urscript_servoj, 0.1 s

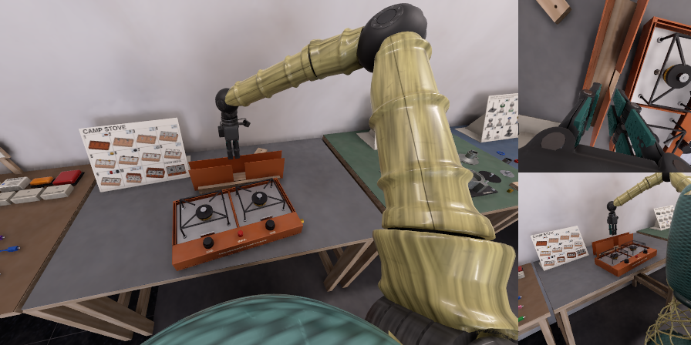R joints 123 25 43 92 -56 -62 -39, 807 -125 190, -1 1 -100, -100 9 1, 24. Torso joints 679. Base. Head -18 43. Camera 130 -26 693, 70 -23 -68, -31 -95 0
servoj([2.1532, 0.4339, 0.7542, 1.6124, -0.9855, -1.0828, -0.6761])
rq_move(201)
set_torso([0.679])
set_base([0.000, 0.000, 0.0000])
set_head([-0.3125, 0.7435])

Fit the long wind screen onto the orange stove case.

servoj([2.1149, 0.4288, 0.7528, 1.5353, -0.9899, -1.0911, -0.7224])
set_torso([0.680])
set_base([0.000, 0.000, -0.0002])
